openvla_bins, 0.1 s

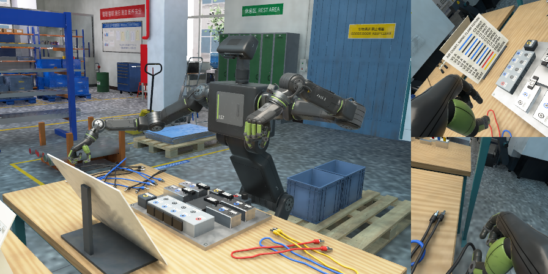R -617 137 1852, 12 98 -14, -92 6 -38, 11, tips 17 28 106, 17 65 108, 6 43 75, -10 40 66, -22 39 60. L 166 22 1219, -3 97 22, 94 -5 33, 14, tips 15 -26 124, 15 -67 125, 6 -44 74, -10 -40 66, -21 -39 59. Base. Camera 612, 3 -97 -23

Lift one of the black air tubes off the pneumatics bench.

128 135 127 126 129 127 31 128 128 128 128 128 128 128 128 128 128 128 128 128 128 128 128 128 128 128 128 128 36 128 128 128 128 128 128 128 128 128 128 128 128 128 128 128 128 128 128
